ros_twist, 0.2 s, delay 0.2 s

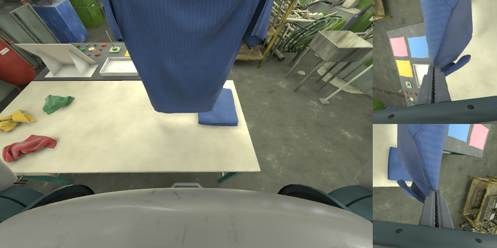R 621 -202 1541, 47 0 -88, 88 0 47, 2. L 620 203 1541, 47 0 -88, -88 0 -47, 2. Base. Head 0 58. Camera 125 0 1559, 53 0 -85, 0 -100 0

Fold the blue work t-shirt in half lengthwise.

right_twist: {linear: {x: 0.000, y: 0.000, z: 0.000}, angular: {x: 0.00, y: 0.00, z: 0.00}}
right_gripper: {position: 0.000}
left_twist: {linear: {x: 0.000, y: 0.000, z: 0.000}, angular: {x: 0.00, y: 0.00, z: 0.00}}
left_gripper: {position: 0.000}
cmd_vel: {linear: {x: 0.000, y: 0.000}, angular: {z: 0.00}}
head: {pan: 0.00, tilt: 0.00}
